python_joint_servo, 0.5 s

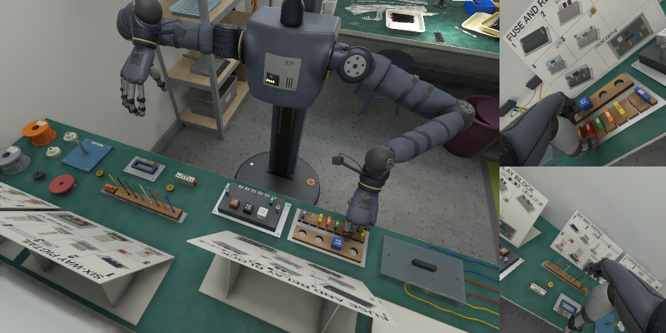R joints 112 72 -74 124 -93 93 -129, 439 -289 326, 0 0 -100, 100 0 0, 96, tips 15 -12 123, 21 106 124, 4 106 125, -13 107 122, -28 104 102. L joints 26 77 -35 124 49 -63 48, 472 338 57, 0 0 -100, -100 1 0, 25, tips 15 -19 124, 15 -75 125, 6 -44 74, -10 -40 66, -21 -39 60. Torso joints 632. Base. Camera 905 204 796, -57 -24 -79, -37 93 -2
right.servo_j([1.949, 1.261, -1.297, 2.172, -1.628, 1.631, -2.243])
right.gripper.move(0.096)
right.move_thumb(0.015, -0.012, 0.123)
right.move_index(0.021, 0.106, 0.124)
right.move_middle(0.004, 0.106, 0.125)
right.move_ring(-0.013, 0.107, 0.122)
right.move_little(-0.028, 0.104, 0.102)
left.servo_j([0.447, 1.338, -0.616, 2.173, 0.847, -1.092, 0.831])
left.gripper.move(0.025)
left.move_thumb(0.015, -0.019, 0.124)
left.move_index(0.015, -0.075, 0.125)
left.move_middle(0.006, -0.044, 0.074)
left.move_ring(-0.010, -0.040, 0.066)
left.move_little(-0.021, -0.039, 0.060)
torso.move(0.632)
base.move(0.000, 0.000, 0.000)

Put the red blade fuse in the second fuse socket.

left.servo_j([0.413, 1.327, -0.634, 2.160, 0.804, -1.054, 0.838])
left.gripper.move(0.014)
left.move_thumb(0.015, -0.027, 0.124)
left.move_index(0.015, -0.068, 0.125)
left.move_little(-0.022, -0.039, 0.059)
